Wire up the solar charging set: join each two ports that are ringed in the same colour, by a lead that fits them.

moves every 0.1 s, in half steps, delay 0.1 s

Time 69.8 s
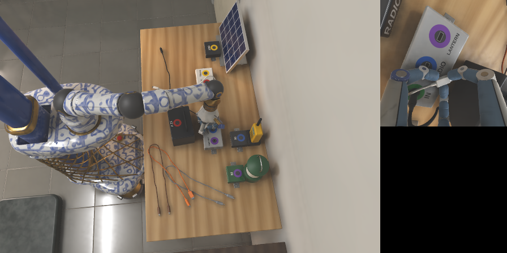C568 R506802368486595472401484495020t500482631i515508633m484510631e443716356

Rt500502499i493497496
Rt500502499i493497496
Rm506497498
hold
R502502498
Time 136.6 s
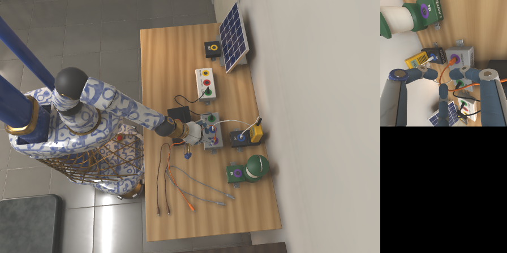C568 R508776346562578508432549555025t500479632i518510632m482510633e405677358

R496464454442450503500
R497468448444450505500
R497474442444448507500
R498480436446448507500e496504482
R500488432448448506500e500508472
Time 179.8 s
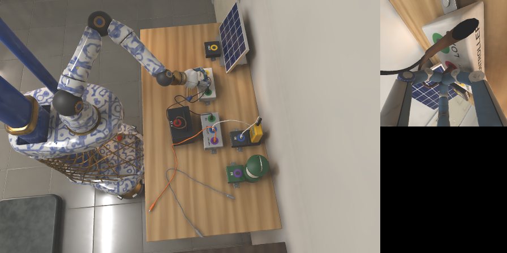C568 R510795428574560530441536573000t500490633i504502630m491505633e405716446

R500506502
R500504502
hold
hold
R500502502t500513490i489495490m517490484
R500500502t500506494i497499496m508495491
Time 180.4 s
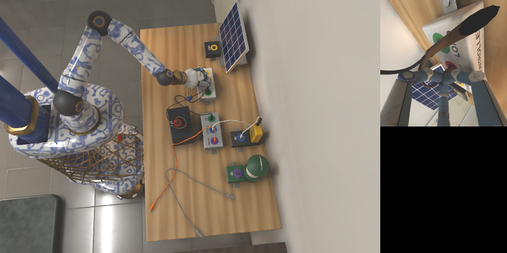C568 R510795427573561530441535572000t500490633i504502630m492505634e405715445

R500498502t500497498i506504501m498501497
Rt500494500i509506503m494503499
R498496500t500493500m493503500
R500496498t500494502i506504503
Rt500496501m498501501
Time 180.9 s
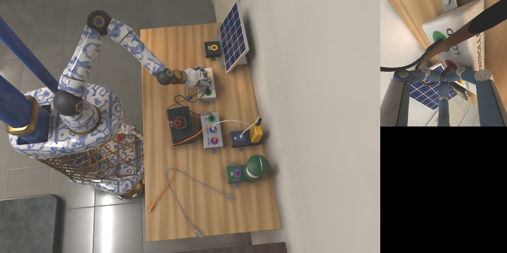C568 R510795428573561530441535572014t500485632i512507632m487508632e404714445

Rt500497501
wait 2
R496494498t500499501
R492490495t500500501
R485484493i501500500
R483478491t500497500i503501500m497501500e482484500
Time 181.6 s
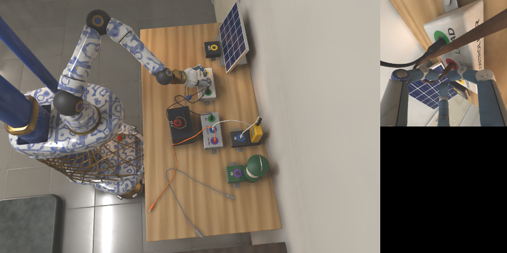C568 R509793427573561530441535572017t500483633i514508633m486508633e403712444

R477472488t500494500i504502500m496502500
R471466490
R463454491498500500500t500498500
R453442494492498503500t500501500e440442483
R439428489484496505500e419426471
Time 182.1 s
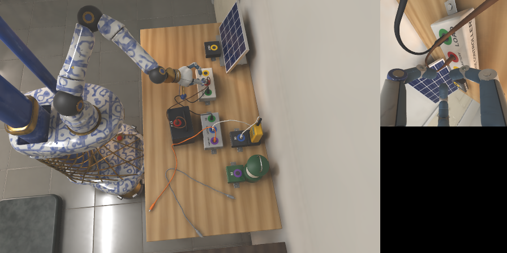C568 R501784425573562530441536572026t500477633i518510633m482510633e393702442

R428420484479496508500e404414454
R421426473473496510500e400416440
R420438461467494513500e405434442
R421450445467492515500e414462459
R422456431469492517500e425490486
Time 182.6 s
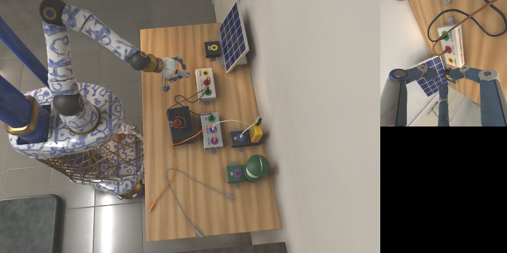C568 R483767419567571520435545561026t500479633i518510633m482510633e373686431

R424462414470492519500
R427468402471492519500
R433472393473494518500
R438476387474494520500
R446482384474492522500e518494494
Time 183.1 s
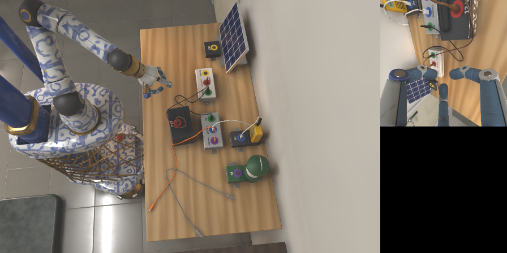C568 R463758396555584505424547545026t500479633i518510633m482510633e359685429

R451488378472492525500e533484483
R459496373472492527500e548478474
R469504376472492527500e561474465
R479510373474492526500e568472454
R485516371476492528500e573470441
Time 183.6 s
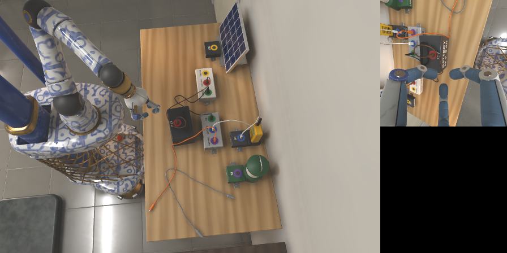C568 R450756362534593487411536527026t500479633i518510633m482510633e372678420

R491524372476492528500e578472429
R499528376476492528500e578478425
R506530381478492528500
R512532387479492530500
R523536394477490534500
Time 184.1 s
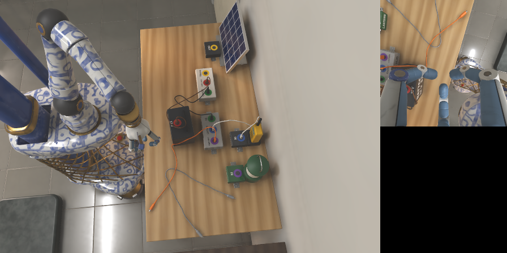C568 R448764329511595472402515515026t500479633i518510633m482510633e393673401

R531544399475490536500
R536562405477490540500
R537580413479492540500
R533592423483494536500
R526594433486494527500
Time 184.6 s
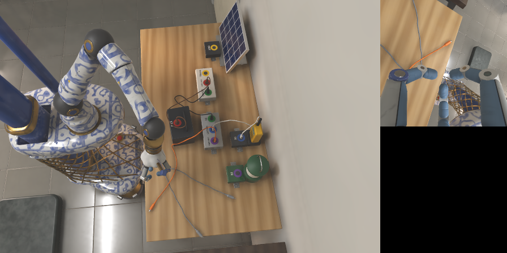C568 R455779304481587455402482507026t500479633i518510633m482510633e429694394

R507584445491496517500
R492568457495498508500
R487548471498498502500
R488530483
R491514493
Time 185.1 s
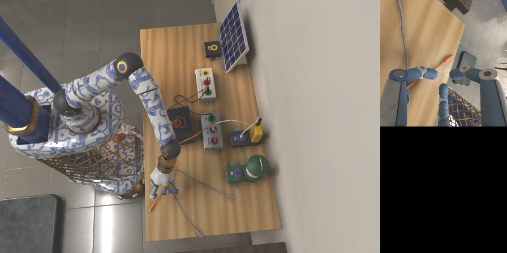C568 R455796293472582450404471506026t500479633i518510633m482510633e440707388

hold
R500500500
hold
R500502498
R493516489500504500500
R486532477500508500500
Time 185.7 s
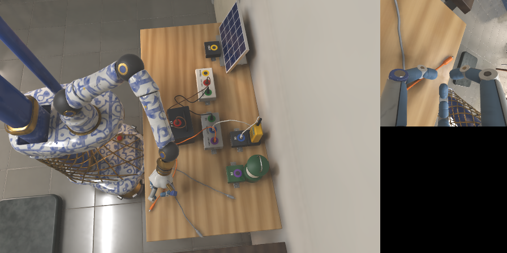C568 R454798292472582450404471506026t500479633i518510633m482510633e441708387

R483540469500508500500
R483540469498506500500
R486536477
R488530483
R493522487
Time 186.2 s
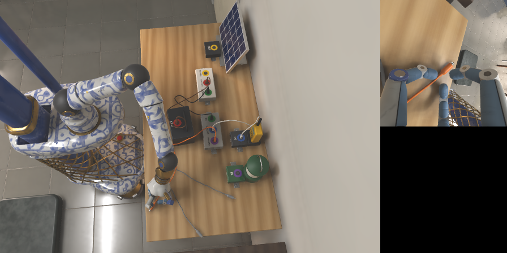C568 R450808285469582451405471511026t500479633i518510633m482510633e445714380

R493516491
hold
R495516492500502502500
Rm498499501
Rm498498501
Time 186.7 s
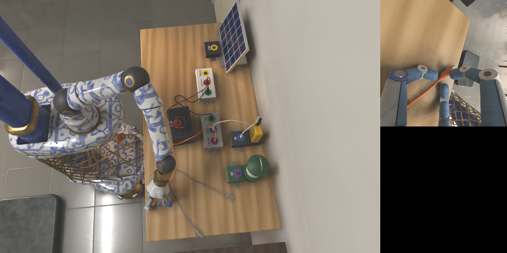C568 R450809284471583452404473511024t500480632i518510633m484512632e445714379

Rt500502501i497498500m500497501
R494514495t500504501i495497500m502496501
Rt500504501
Rt500504501i495497500m502496501
Rt500504501i495497500m502496501
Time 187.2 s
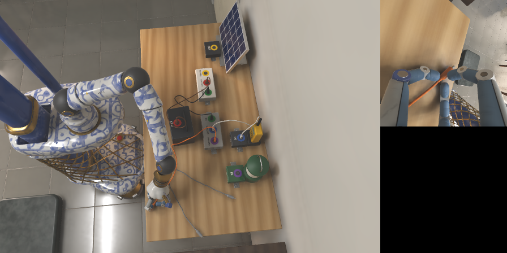C568 R450809284471583452404473511016t500484632i513508633m487510632e445714379

Ri499500500m502496501
Rt500504501m503496501
Rt500499500m503496500
Rm503496500
Rm503496500
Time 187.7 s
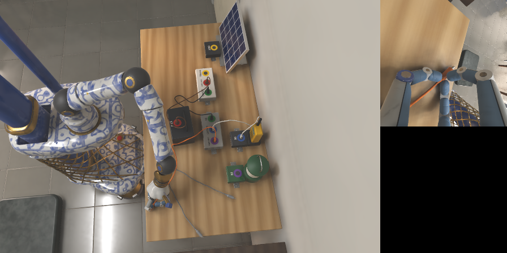C568 R450809283470582451405472512010t500487632i513507632m492507633e445714379

Rt500501500i499499499m500498499
Rt500504498i495498497m503496496
hold
Rt500503499i496498498m503496497
hold
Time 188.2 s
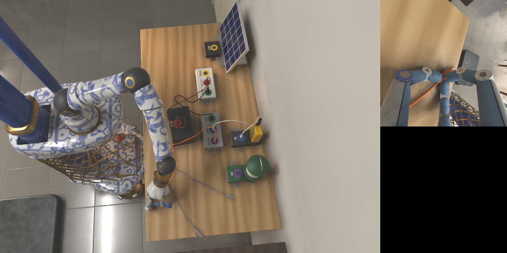C568 R450809283470582451405472512008t500487632i511506630m492507632e445714379

Ri499499500
hold
hold
R498504498
R498496498
R498488498t500504498m504494497
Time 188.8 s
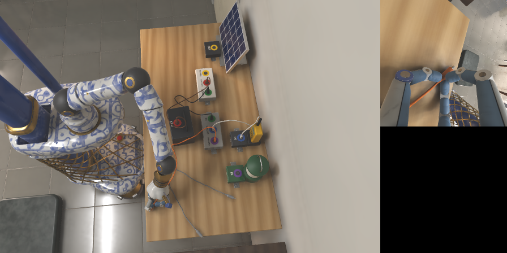C568 R450809283470582452405472512007t500488632i511506630m492507632e445714379

R500476502500500500500t500504497i498499500m505495496
R507458509499500492500t500504498i496498498
R518440519501502484500i497498499m504497497
R526424526501504468500i496498498m505496496
R533418531504508451500t500504498
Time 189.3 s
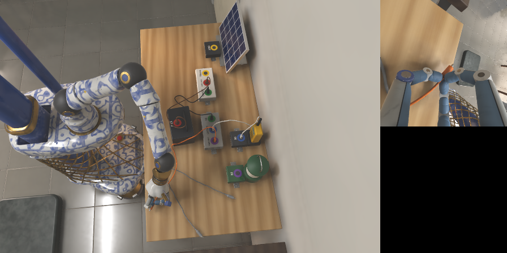C568 R452799286476584452403480512004t500489632i508505629m492506632e438703382

R539414533507510441500t500504498m506495496
R545418534511512441500
R555424535515514442500t500505497i497498499m507495495
R565428534517514442500t500506497m508494494
R578434537519512446500t500507496i495497498m509493493
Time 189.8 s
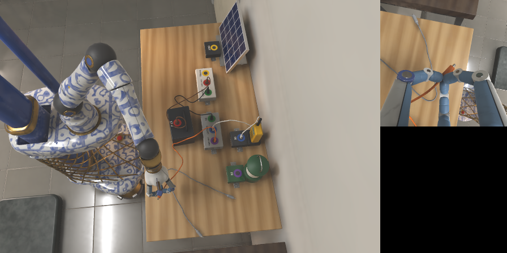C568 R466778295517590460407529524002t500490632i507504629m493506633e416681381

R586440539522512452500
R594446540524512458500
R596452540525510462500t500507495m510493492
R602460541527510462500
R604468541529510463500
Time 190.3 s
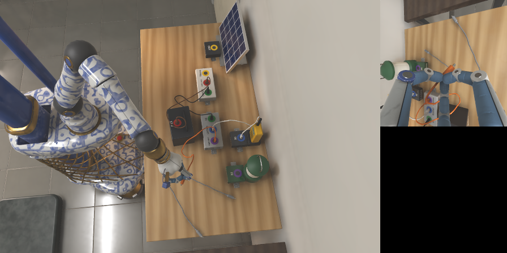C568 R490764306549583473428556542001t500490632i506503629m493506633e410677377

R608482541531508467500
R610494539533508469500
R611514529536508471500
R612530518536508475500
R609546509538506477500
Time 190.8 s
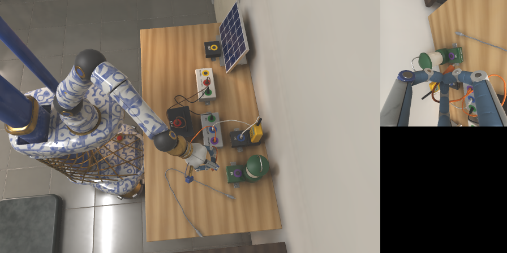C568 R519762315568572491449557565001t500490632i506503629m493506633e422686370

R601560505540506478500
R580572499541504482500
R560584497541504486500
R532584497529502489500
R510574497516502495500
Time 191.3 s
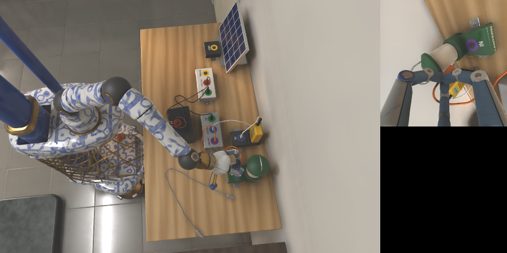C568 R541778317578562510460537584001t500490632i506503629m493506633e436704356

R500554500506500497500
R500538500t500505497i498499499m507494494
R498522500
hold
R500500500
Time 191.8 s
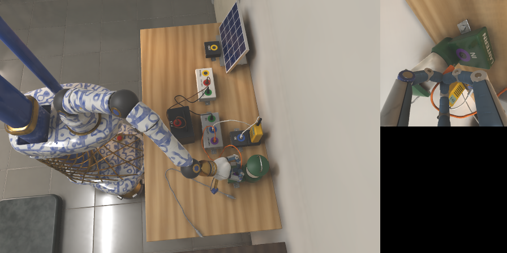C568 R541789317579560513461534585001t500490632i506503629m493506633e438708353

hold
R500502500t500506496i496499498m508493493
R498506498t500509494i493496495m512491490
R496514496502500498500t500510493i492496494m513490488
R495518494
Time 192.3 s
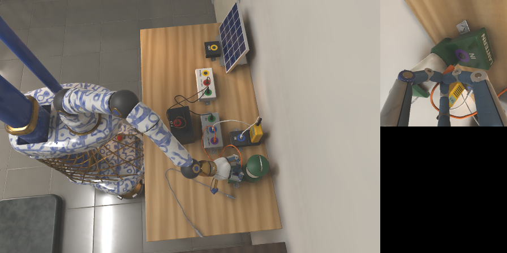C568 R541790316579560513461534585001t500491632i506503629m493506633e438709353

R494520495502500498500i492496494
R494520497
R496516498
R502512502
R506508505
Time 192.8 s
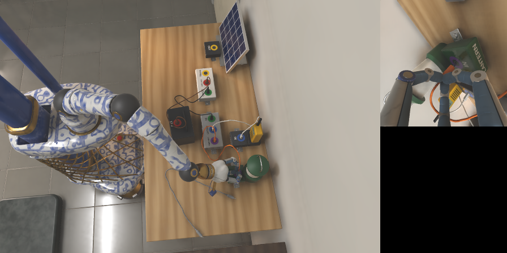C568 R540795316580558513461534586001t500491632i506503629m493506633e439711351

R508508505
R506508505
R502512504t500510493i491495494m514489488
R500514502t500512492i490495492m516489486
R500518500t500513491i488494491m517488484
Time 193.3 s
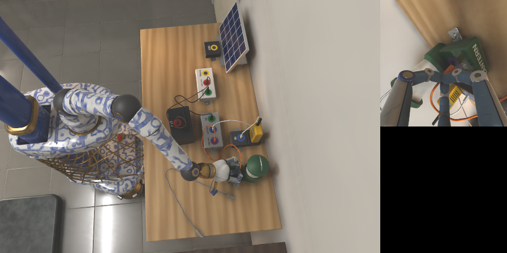C568 R541796317580558513461534586000t500491632i505503629m493506634e440713351

R498520498t500514490i488493489m518487482
R498522498
R498524498
R500520500
R500522500
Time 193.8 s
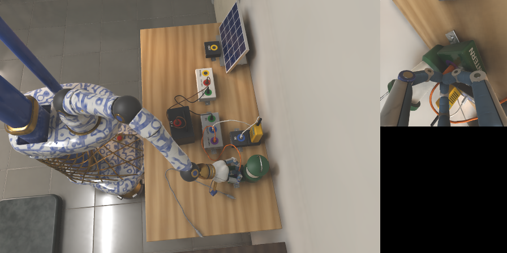C568 R541798316581558513461535585000t500491632i505502629m493506634e440714350

R500522500
R500520500
R500512500502502502500
R498504500
R498504500500500502500
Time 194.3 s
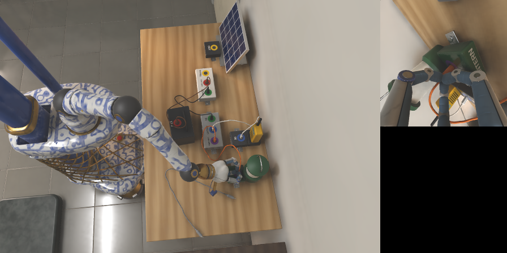C568 R541798316581557513462534586000t500490633i505502629m493506634e440713350

hold
hold
R500502500t500514490i488494490m518488483
R500500500t500509493i493496494m513491488
R500498500t500500498i501502500m502497495
Rt500494500i508505503m494502499
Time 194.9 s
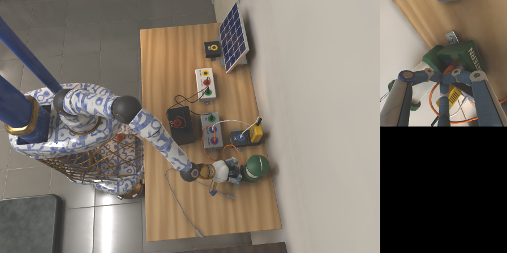C568 R541798316580558513461534586000t500490633i505502630m493506634e440713350

R500496500t500493500i508506503m493503499
Rt500493501i508505503m492503500
R500498500t500498500i506504502m496502500
Rm499500500
Rt500501500
